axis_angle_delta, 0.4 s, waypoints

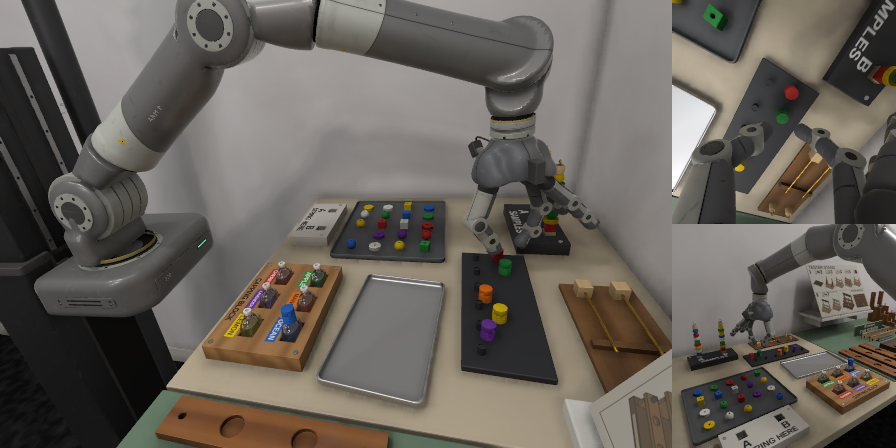R 766 48 78, 6 2 -100, 93 35 7, 27, tips 0 -26 176, 30 125 156, 0 24 178, -30 125 157. Base. Camera 606 -521 391, -20 88 -43, 98 17 -11

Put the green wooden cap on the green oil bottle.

position: -0.1 0.1 -3.9; rotation: 0.01 0.61 -0.79 0.1; gripper: 2.7; thumb: 0.0 0.1 -0.1; index: 0.0 0.0 0.0; middle: 0.0 -0.1 0.0; ring: 0.0 0.0 0.0
base: 0.0 0.0 0.0
